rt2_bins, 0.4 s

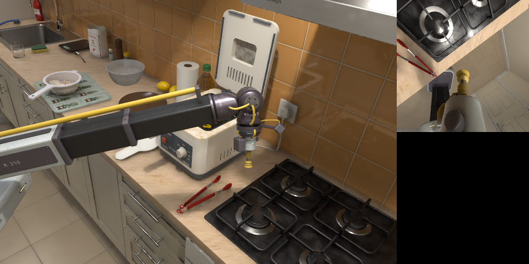R 883 41 269, 9 -29 -95, 43 -85 30, 40. Camera 729 -699 875, 0 83 -56, 100 3 5

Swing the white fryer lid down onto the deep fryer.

0 105 197 146 98 130 171 0
